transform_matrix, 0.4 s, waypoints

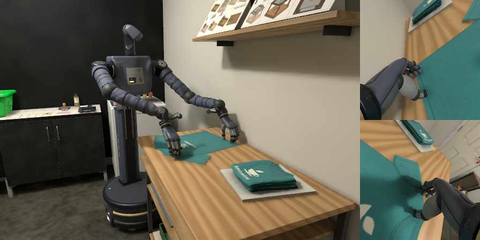R 697 -54 819, 2 0 -100, 100 -5 2, 50, tips 15 14 125, 21 79 125, 4 80 125, -12 80 122, -28 82 109. L 715 324 819, 2 0 -100, -100 5 -2, 50, tips 15 -14 125, 21 -80 125, 4 -80 125, -12 -80 122, -28 -82 109. Base. Camera 1651 -671 1300, -80 55 -26, 57 82 -1
right matrix: 0.054 0.998 0.018 0.697 0.999 -0.054 -0.002 -0.054 -0.001 0.018 -1.000 0.819; gripper: 0.050; thumb: 0.015 0.014 0.125; index: 0.021 0.079 0.125; middle: 0.004 0.080 0.125; ring: -0.012 0.080 0.122; little: -0.028 0.082 0.109
left matrix: -0.052 -0.998 0.019 0.715 -0.999 0.052 -0.005 0.324 0.004 -0.019 -1.000 0.819; gripper: 0.050; thumb: 0.015 -0.014 0.125; index: 0.021 -0.080 0.125; middle: 0.004 -0.080 0.125; ring: -0.012 -0.080 0.122; little: -0.028 -0.082 0.109
base: 0.000 0.000 0.000

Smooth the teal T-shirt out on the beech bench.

right matrix: 0.054 0.998 0.018 0.697 0.999 -0.054 -0.001 -0.054 -0.001 0.018 -1.000 0.816; index: 0.021 0.080 0.125; little: -0.027 0.083 0.109
left matrix: -0.053 -0.998 0.020 0.715 -0.999 0.053 -0.004 0.324 0.003 -0.020 -1.000 0.816; little: -0.027 -0.083 0.109
